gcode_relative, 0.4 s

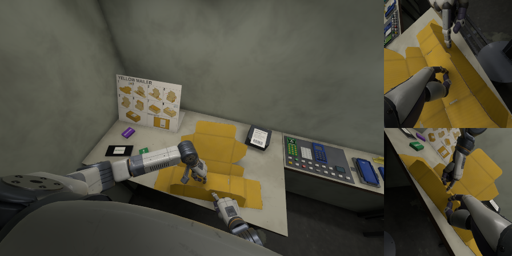R 271 -57 910, 10 6 -99, 86 50 12, 0, tips 33 78 95, 29 114 119, 5 40 64, -10 37 58, -22 38 55. L 381 102 895, -6 36 -93, -15 92 36, 0, tips 32 -78 95, 29 -111 120, 5 -40 64, -10 -38 58, -22 -38 54. Head 18 52. Camera 122 24 1641, 58 19 -79, 31 -95 0

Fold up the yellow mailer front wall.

T1 G91 G1 X-44.6 Y-13.2 Z19.3 A0.7 B-1.1 C6.9 S0.0
T1 M100 (index) 0.5 -3.9 2.3
T2 G91 G1 X0.0 Y-0.3 Z0.0
T2 M100 (index) 0.3 1.3 0.8
